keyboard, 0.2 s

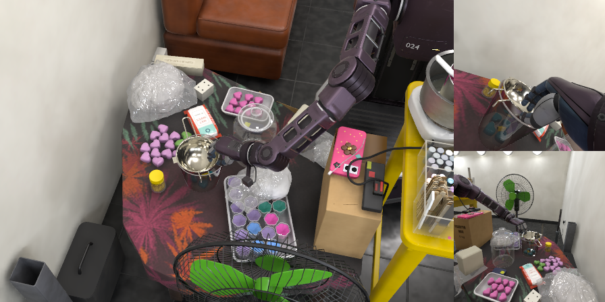R -29 1201 805, -39 90 18, -74 -43 51, 9, tips 12 26 104, 21 49 105, 5 48 106, -9 35 48, -18 34 44. Camera 1719, 0 82 57, 100 0 0

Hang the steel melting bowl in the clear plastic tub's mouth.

> a1 w1 z2
